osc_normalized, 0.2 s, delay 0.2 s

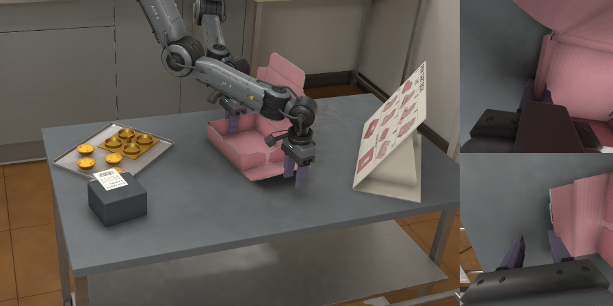R 552 -193 42, 0 0 -100, -84 54 -1, 49. L 249 -5 20, -1 0 -100, 84 -54 0, 13. Base. Camera 1052 -1631 1006, -38 77 -51, 88 47 6

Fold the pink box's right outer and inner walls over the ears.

[-0.091, 0.061, 0.011, 0.000, 0.000, 0.000, -0.06, 0.000, 0.000, 0.000, 0.000, 0.000, 0.000, 1.00, 0.000, 0.000, 0.000]
